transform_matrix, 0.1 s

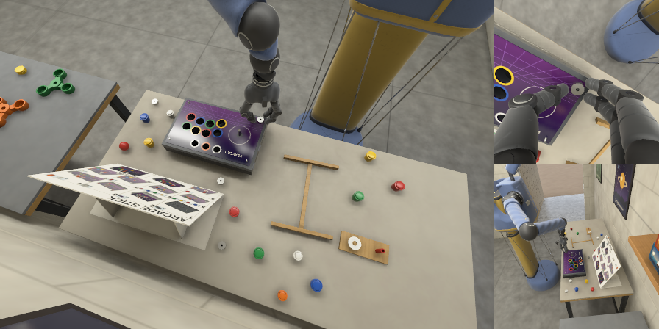R 516 -336 86, 0 0 -100, -52 85 0, 28, tips 0 -26 177, 15 24 178, -15 24 178. Base. Camera 971 -183 765, -36 -17 -92, -40 92 -1
matrix: -0.853 -0.522 -0.004 0.516 -0.522 0.853 -0.003 -0.336 0.005 0.000 -1.000 0.086; gripper: 0.028; thumb: 0.000 -0.026 0.177; index: 0.015 0.024 0.178; middle: -0.015 0.024 0.178
base: 0.000 0.000 0.000

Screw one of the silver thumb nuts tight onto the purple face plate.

matrix: -0.567 -0.824 -0.003 0.517 -0.824 0.567 -0.003 -0.336 0.004 0.001 -1.000 0.087
